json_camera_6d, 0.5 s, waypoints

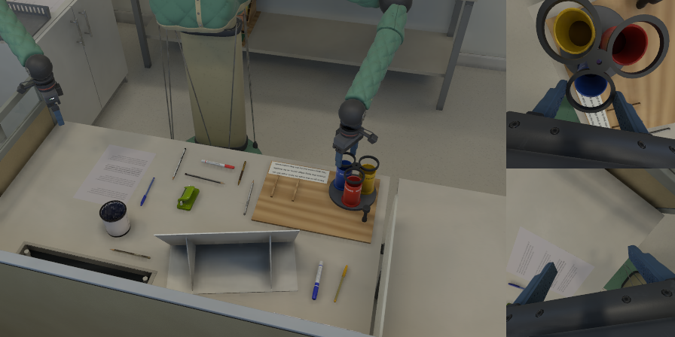R -732 -207 2018, 3 69 72, -48 -62 61, 110. L 326 -38 1903, 3 69 73, -71 52 -47, 70. Base. Camera 1519, -3 -69 -72
{"right": {"position": [-0.732, -0.207, 2.018], "rotation": [-0.876, 0.366, -0.313, -0.481, -0.625, 0.615], "gripper": 0.110}, "left": {"position": [0.326, -0.038, 1.903], "rotation": [0.704, 0.502, -0.503, -0.710, 0.524, -0.471], "gripper": 0.070}, "base": [0.000, 0.000, 0.000]}

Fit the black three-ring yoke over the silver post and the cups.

{"right": {"position": [-0.731, -0.207, 2.018], "rotation": [-0.876, 0.366, -0.313, -0.481, -0.625, 0.614], "gripper": 0.110}, "left": {"position": [0.330, -0.023, 1.913], "rotation": [0.708, 0.569, -0.419, -0.705, 0.528, -0.473], "gripper": 0.060}, "base": [0.000, 0.000, 0.000]}
